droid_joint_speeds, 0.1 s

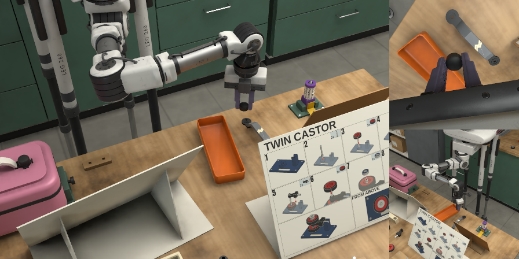R joints 27 97 -81 108 100 -96 -59, 654 217 118, -1 0 -100, 63 78 -1, 25. Torso joints 587. Base. Camera 1541 -425 1055, -64 34 -69, 50 86 -3

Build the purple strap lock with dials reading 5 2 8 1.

[-0.71, 0.01, 0.03, -0.60, -0.05, -0.17, -1.80, 1.00, 0.000, 0.000, 0.000, 0.00]
